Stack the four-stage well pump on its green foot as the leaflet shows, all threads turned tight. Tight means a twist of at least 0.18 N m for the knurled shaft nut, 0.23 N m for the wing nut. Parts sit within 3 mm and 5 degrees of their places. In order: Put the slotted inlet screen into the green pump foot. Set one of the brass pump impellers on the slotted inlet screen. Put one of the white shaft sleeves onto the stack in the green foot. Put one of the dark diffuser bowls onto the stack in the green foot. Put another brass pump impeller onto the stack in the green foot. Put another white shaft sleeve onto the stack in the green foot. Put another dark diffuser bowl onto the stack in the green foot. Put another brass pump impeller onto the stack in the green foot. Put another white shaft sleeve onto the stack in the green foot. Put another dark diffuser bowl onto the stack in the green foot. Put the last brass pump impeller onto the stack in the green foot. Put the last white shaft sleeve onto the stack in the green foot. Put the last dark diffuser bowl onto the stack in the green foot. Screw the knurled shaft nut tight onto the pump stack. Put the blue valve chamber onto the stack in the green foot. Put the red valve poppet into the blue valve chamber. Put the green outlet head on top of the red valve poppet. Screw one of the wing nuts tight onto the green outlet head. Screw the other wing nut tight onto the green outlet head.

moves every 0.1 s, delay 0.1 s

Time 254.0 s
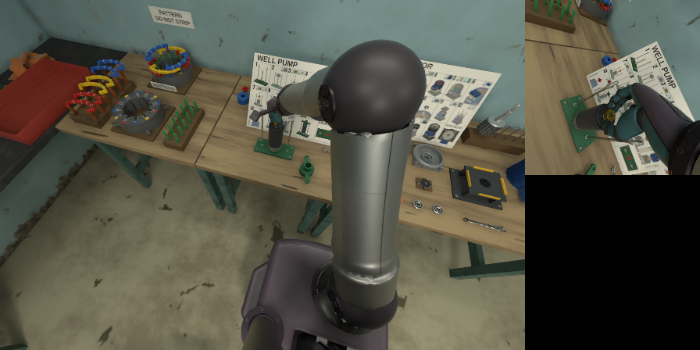C561 R514652387513599505461501592029t515524624i524569625m507569626r490541565l479540559e530541295 E517561

R501497499500464501500r500499501
R501498498500456501500e569519520
R501497499500447501500
R502497500500438502500
R503496501500434502500
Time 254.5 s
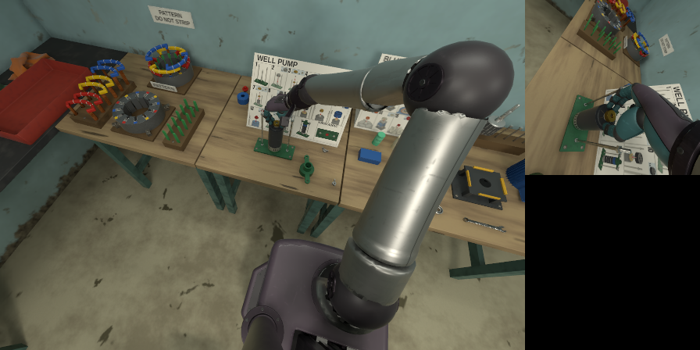C561 R514652387509599512412502548029t515524624i524569625m507569626r490540566l478539560e559545303 E517561

R503497500499431502500
R501499499499429501500
R503499500499429501500m500501500e488555544
R504500500499430500500
R503499500499430500500
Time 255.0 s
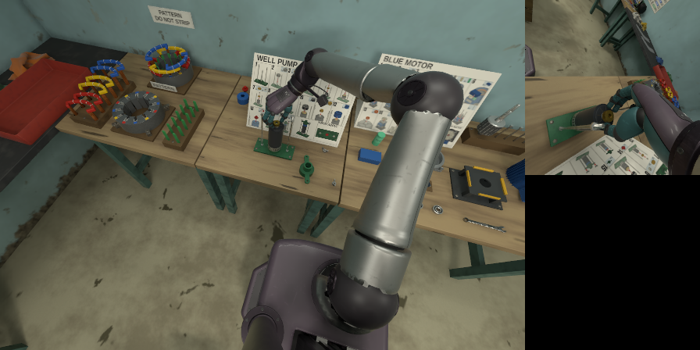C561 R514651388493599513415501447029t515524624i524569625m506569626r490540566l478539560e570567319 E517561

R502499500499430499500
R501499500499445499500
R501499499499468499500
hold
R502498498499497500500
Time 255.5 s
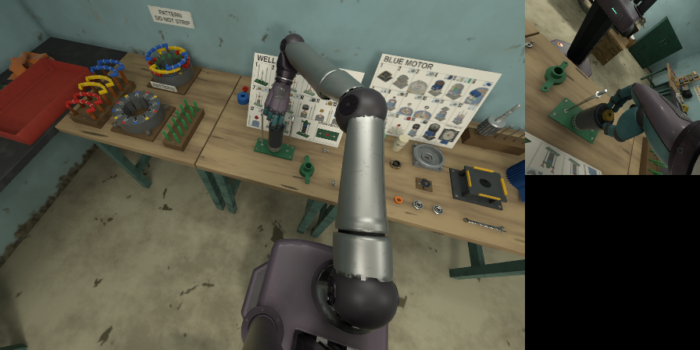C561 R514651388486599504479501402029t515524624i524569625m506569626r490540566l478539560e553584331 E517561

hold
hold
Rt500501500i500499500m500498500
Rt500505500i500495500m500494500
hold
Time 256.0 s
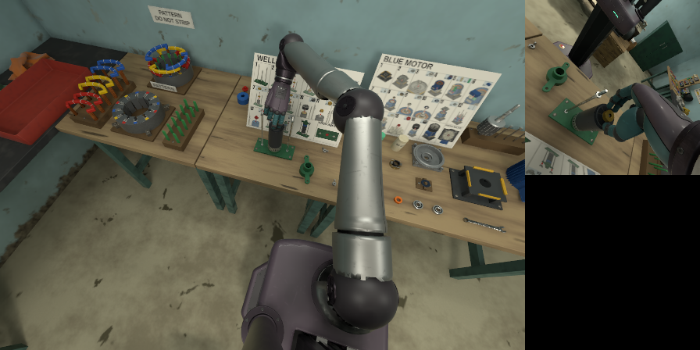C561 R514651388486599503480500402028t515525624i524568625m506568626r490540566l478539560e551585332 E517561

Rt500504500i500495500m500494500
Rt500504500i500495500m500494500
Rt500504500i500495500m500499499
Rt500502499i500499499m500497498
R501500499t501509497i499496498m500494497r500500498l501501498
Rt502514496i499494498m499491497r500500497
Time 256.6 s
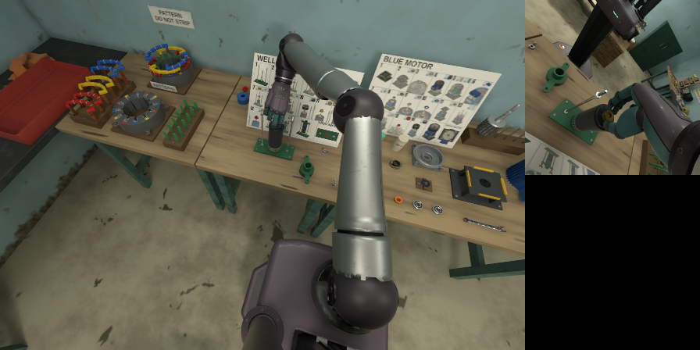C561 R514651388486599503480500402018t515530625i524563626m506563626r490540566l478539560e551585332 E517561

R501499498500515500500t501511497i499495498m499493497l501500497
R501499498501537500500r500500497l500500497
R501499497501557500500i499495498r500500497
R500499497500566500500t501512496i499493498m500493497r500500497l500500498
R500499497500569501500t502514496m500491497r500500497l501501498
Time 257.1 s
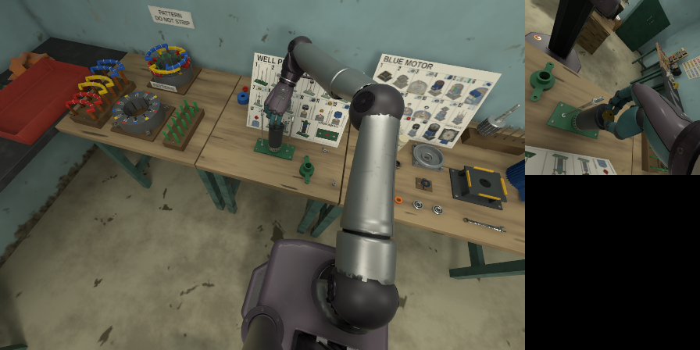C561 R514651387489599508447501415016t515531624i524563625m506562625r490540562l479540555e560579328 E517561

R499499497500570501500i499492498l501501498
R499499497500570501500r500501497l500501498
R499499498500570501500t501515495i498493498l500500498e494449459
R499499498501569501500
R499500498501568500500t502516495m500493497r500501499l500501499
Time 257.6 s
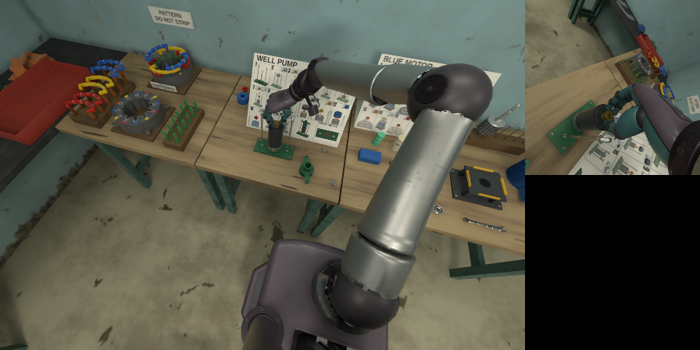C561 R514651387500599513400501493015t515530624i524561625m506561625r490540558l479541553e570557312 E517561

R500500498501561500500
R500499499501551500500
R501499499501542500500r499501499
R501500499501538500500e433490482
R501500499501536500500
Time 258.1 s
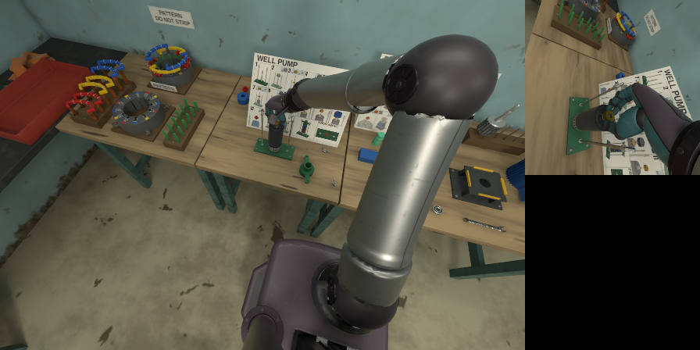C561 R514652387511599508439501579016t514531624i523562625m506562625r490542557l478542551e547542300 E517561

R500500499501535500500e425503481
R500499499500535499500e423509481
R500499499500535499500
R501500499500540499500e421526482
R501500500500547499500
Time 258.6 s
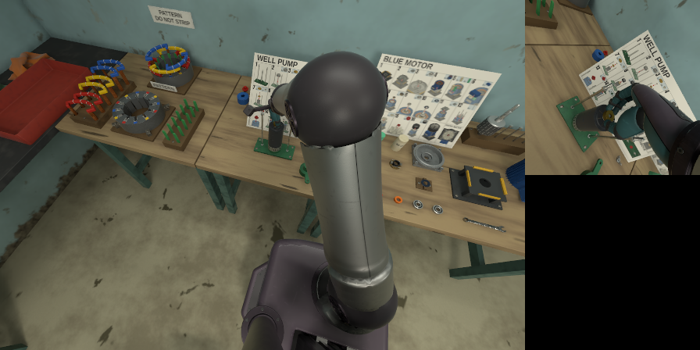C561 R514651388513599502483500598016t515531624i523562625m506562625r490542556l478542551e517543292 E517561

R501499500500555499500
R501499500500562498500
R501498501500566498500
R502499501500568498500
R502499500500569499500
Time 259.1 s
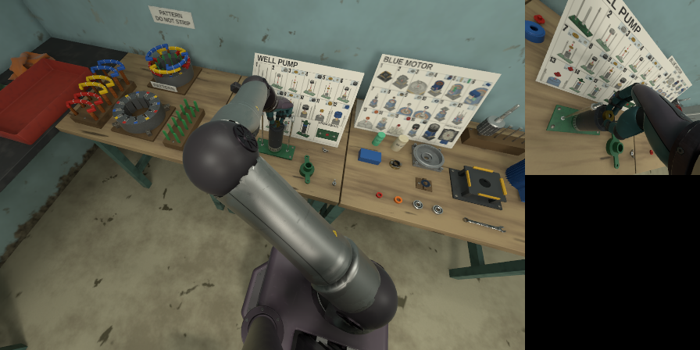C561 R514652388510599491557501582016t515531624i523562625m506561625r490542556l478542551e486564289 E517561

R502499500500570499500
R502499499500564499500
R502499499499546499500
R502499498499526500500
R501499498499511500500
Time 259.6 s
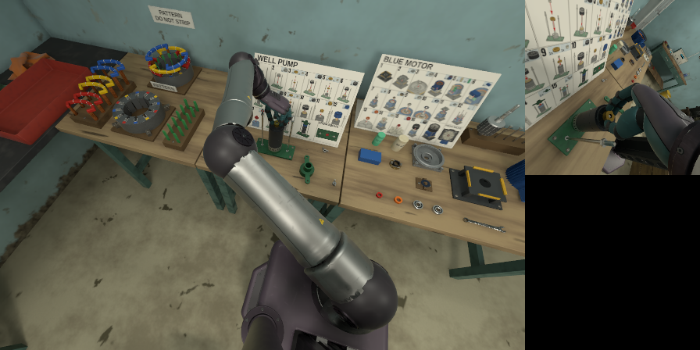C561 R514652388499599487599500489016t514531624i523561625m506562625r490542556l478542551e488584307 E517561

hold
R501499499t502515495i499494498r500501499
Rt502510497i500496499m500495498l500500499
hold
Rt501507499i500497500m500496499
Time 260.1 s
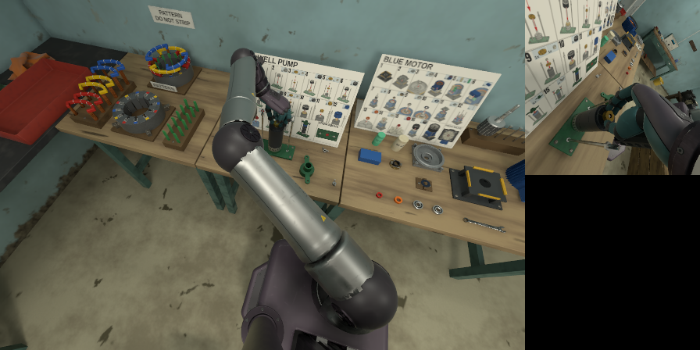C561 R514652388497599486598500480016t515530624i524562625m506561625r490543555l478542551e490586310 E517561

Rt500502500i499499500m500499500l500500501
R501499499500493501500t500499500i499502500m500501500
R500499499501472501500t500497500i499504500m500504500
R499499498501450500500t500497500i500505500m500505500
R498498497501436500500i500503500e477462447
R498498496500431499500i500502500m500504500r500499502l501500501
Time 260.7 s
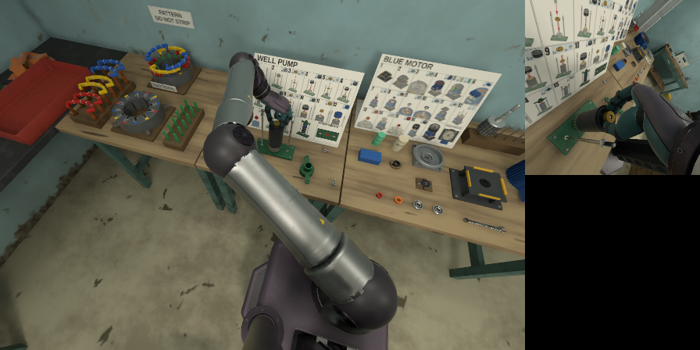C561 R514652388500599486600501508023t514527624i523565625m506565626r490543555l478542551e486581303 E517561

R499499497501430499500l500500503
R500500496501430499500t501499500i500502500r500498506l501499504
R500500496501432500500r500499504l501498506
R500500496501436500500r500497504l501498503
R500499497502445500500r500498503l501499503
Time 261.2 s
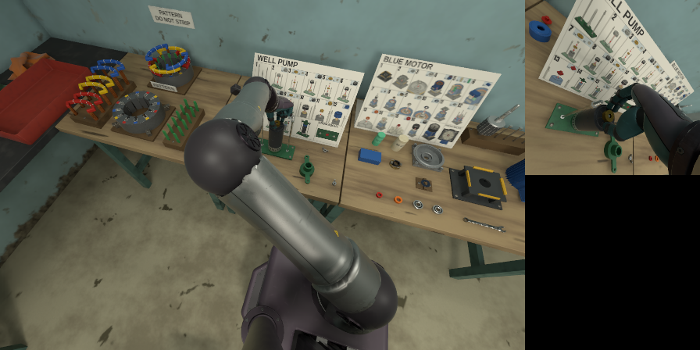C561 R515652388512599493543502590028t515525624i523568625m506569626r490541561l478540556e492557288 E517561

R499498497502455501500i501500500r500499503l500500502
R499497497501461501500e576475516
R499497498501464501500l500500501
R500497498501465501500r500501501e577492518
R501497499501465501500i500499500r500501501e576499518
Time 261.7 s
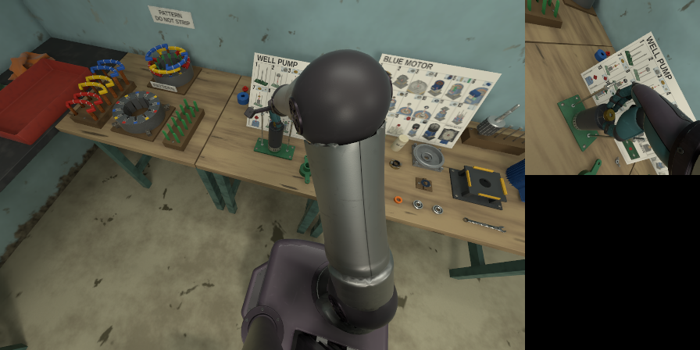C561 R514652387514599503474501596029t515525624i524570625m506569626r490539564l478540559e525541294 E517561

R502497499501465501500r500501501
R501498499500463501500e568511518
R501498499500455501500
R501497499500445501500
R503497500500437502500e561541529
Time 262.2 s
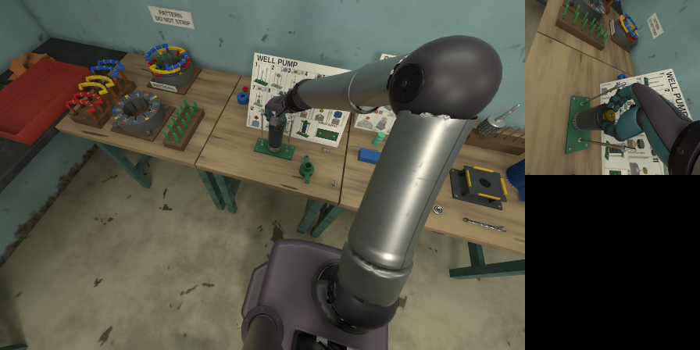C561 R514652387511599509431501573029t515525624i524569625m506569626r490540565l478539559e555544302 E517561

R504496500500433502500
R502498499499430502500
R501499498500429501500m501502500
R503500500500429500500
R504500500499430500500
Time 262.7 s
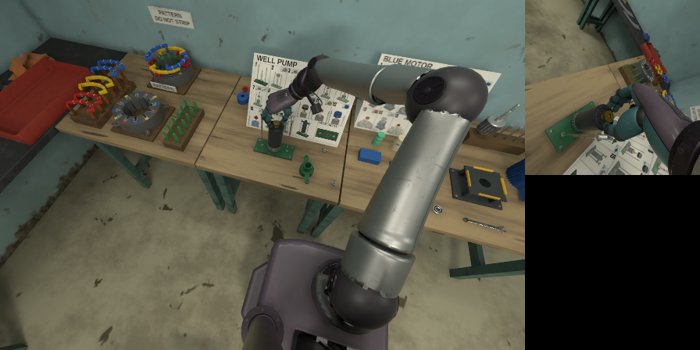C561 R513651387496599514404500473029t515525624i524569625m506569626r490540566l478539559e572563317 E517561

R503500500499430499500
R502500500499432499500
R501499499499449499500
hold
R502499498499491499500
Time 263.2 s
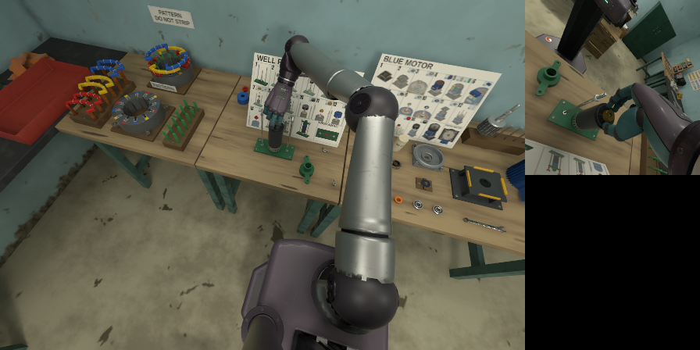C561 R514652388486599506466501406029t515525624i524569625m507569625r490540566l478539559e555584331 E517561

hold
hold
R500499499
hold
Rt500505500i500495500m500495500
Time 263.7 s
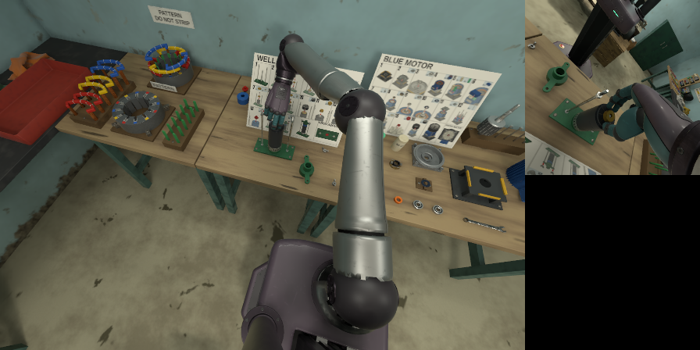C561 R514652387486599503480500402029t515525624i524569625m507569625r490540566l478539559e552586332 E517561

hold
Rt500505500i500495500m500495500
Rt500504500i499495500m500494500
Rt500501500i499495500m500497500
Rt500502499i499498499
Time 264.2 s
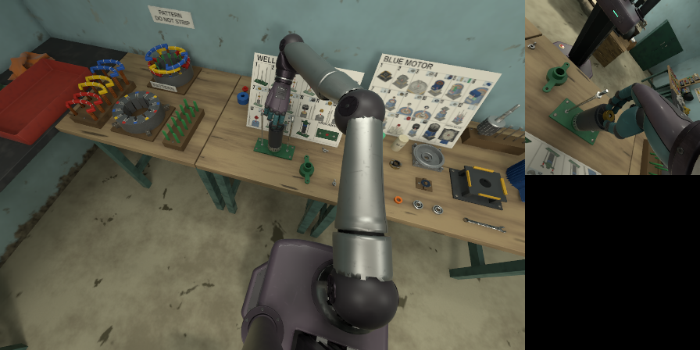C561 R514651387486599503480500402018t515530625i524562626m507563626r490540566l478539559e552586332 E517561

Rt501509497i499496498m499496497r500500499l501500499
Rt501515495i499494497m499493496r500500497l501500497
R500499499500508500500i499493498
R500499498500530500500r500500497
R500499497501551500500r500500497l501500498
R500499496500564501500t501514496i499491497m500492497l501501498
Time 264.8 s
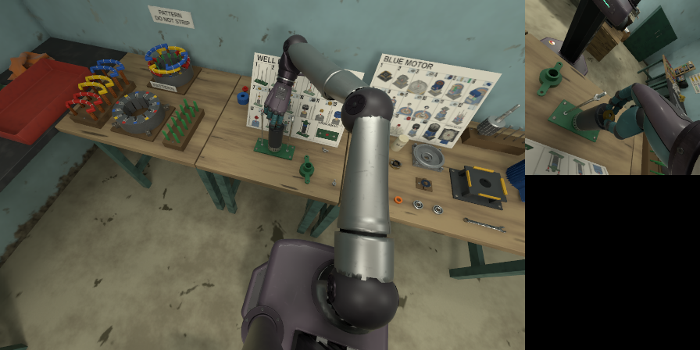C561 R514652388487599505468500405016t515532624i524563625m506563625r490540562l479539557e555584331 E517561

R499498497500568501500t501515496r500500497l500500498e542450463
R499499497500569501500l500500498
R499499497501570501500i498493498r500501497l500500498
R499499498501570501500
R499499498501569501500t502516495l500501498
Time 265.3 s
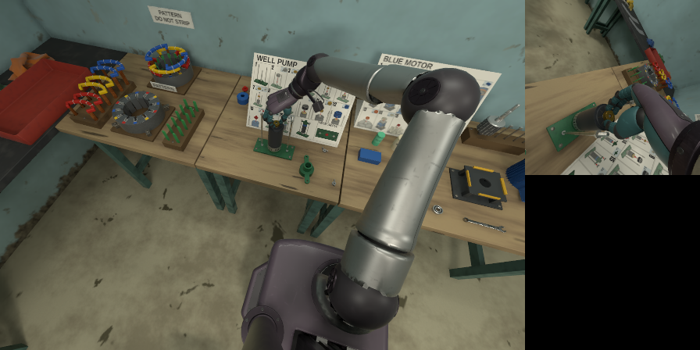C561 R514652387498599513403501477016t515531624i524561625m506562625r490540559l479540553e571563316 E517561

R499500499501569501500
R499500499501564500500r500501499
R500499499501554500500
R500499500501544500500
R500499500501538500500r499501499l500501499e431488483
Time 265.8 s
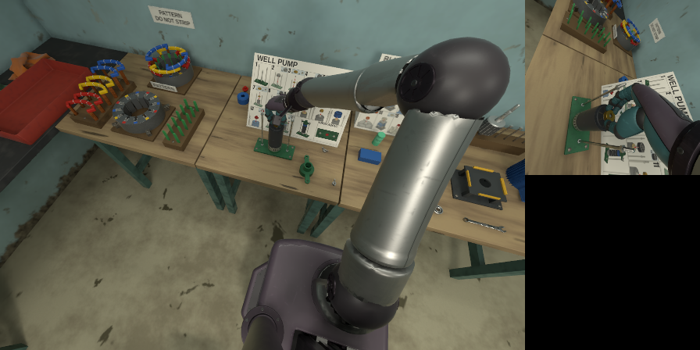C561 R514652387510599509433500574016t514531624i524562625m506563625r490542557l478541551e555544302 E517561

R500500499501535499500
R500499500500534499500e425501482
R500499500500534499500
R501499500500534499500e427515482
R501500500500538499500
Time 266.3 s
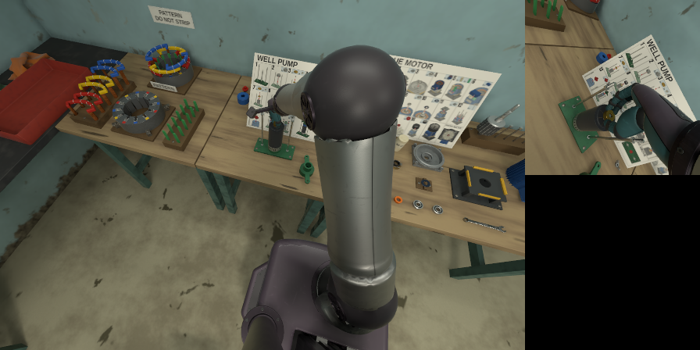C561 R514652387512599502481500598016t515532624i524562625m506563625r490542556l478542551e525541294 E517561

R502500500500545499500e420536483
R501499500500553498500
R501499501500560498500
R501499501500565498500
R502499501500568499500
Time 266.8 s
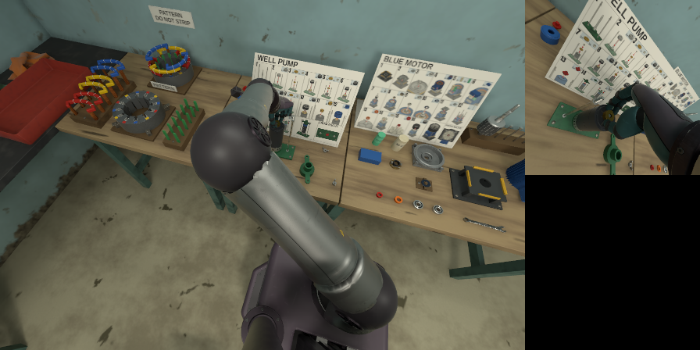C561 R514652388510599492554501584016t516531624i524562625m506562625r490542556l478542551e492557288 E517561

R502499500499569499500
R503499500499569499500
R503499499499566499500
R502499499498550499500
R502499498498530500500
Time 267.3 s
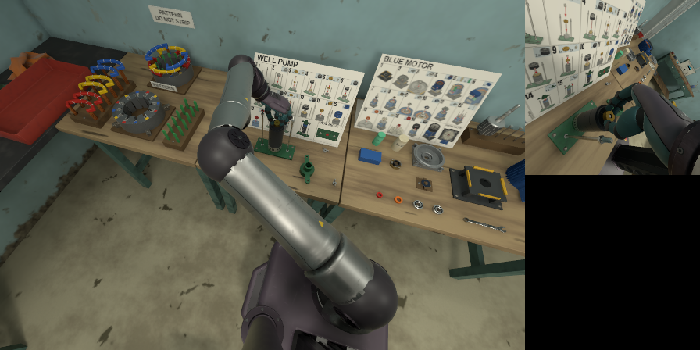C561 R514652388500599488600501506016t515531624i524561625m506562625r490542556l478542551e486581303 E517561

R501499498498513500500
R501499498499505500500
hold
hold
hold
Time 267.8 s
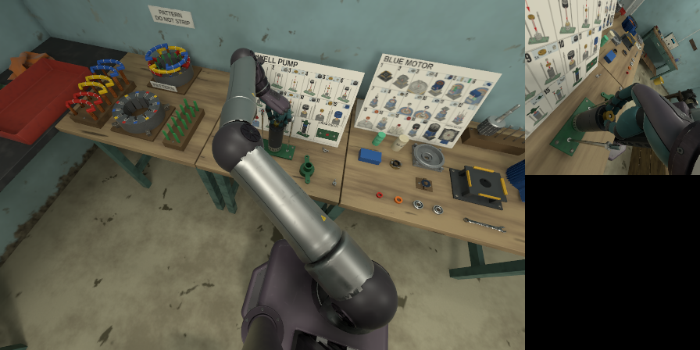C561 R514652388497599487598500479016t515531624i524561625m506562625r490542556l478542551e490586310 E517561

Rt501508498i499496499m500497499
R501499498500495501500t499500500i500499500m500499500
R500499499500476501500t500498500i500502500m500502500
R499499499500454500500t500496500i500504500m500504500
R499499498500438500500t500496500i500505500m500506500
R499499497501431499500m500504500
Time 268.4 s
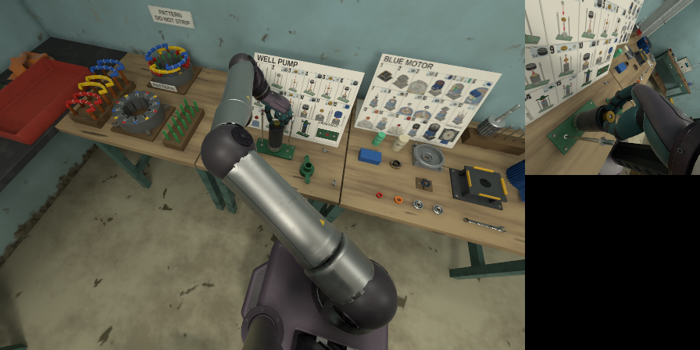C561 R514652388501599486599501513022t515527624i524564625m506565625r490542556l478542551e486581304 E517561

R499499496501429500500i500503500r500499502l500499502
R499499496501430499500m500501500r500499504l500499503
R499500496501432500500r501497505l501498506
R500500496501434500500t501500500i500501500r500499506l501499504
R500499497501443500500
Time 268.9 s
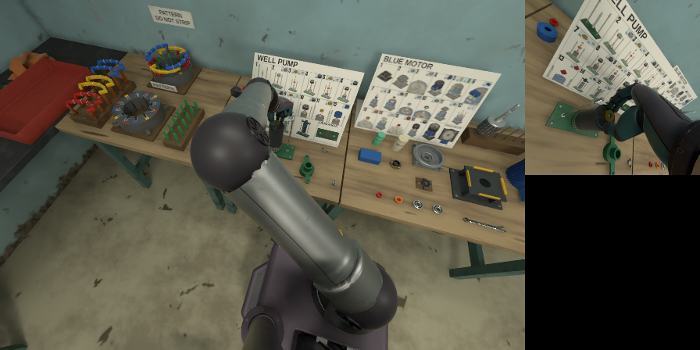C561 R515652388512599493538502593028t514525624i524568625m506569625r490540560l478540555e492558288 E517561

R499498497502453500500r500501503l500500502
R498498497502460501500r500500502e573475516
R499498497501463501500r500500502l500500502
R500498498500465501500e577490519
R501498498500465501500i500498500e577498519
